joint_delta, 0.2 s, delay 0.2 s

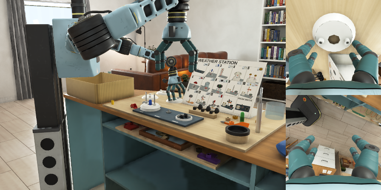R joints 77 85 -52 115 -80 113 -114, 373 -385 1188, -1 0 -100, 83 -56 -1, 91, tips 18 -53 131, 19 53 131, -19 54 131, -19 -54 131. L joints 73 48 -92 61 -83 61 46, 584 334 902, 14 -20 -97, 81 59 0, 91, tips 19 54 131, 19 -53 131, -19 -53 131, -19 53 131. Torso joints 790. Base. Camera 153 -1169 1292, 14 96 -23, 99 -15 -2

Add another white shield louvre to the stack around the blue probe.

R500500500500500500500501i500500500m500500500r500500500 L498499500498499497500482t500491500i500510500m500500500r500500500 B500500500
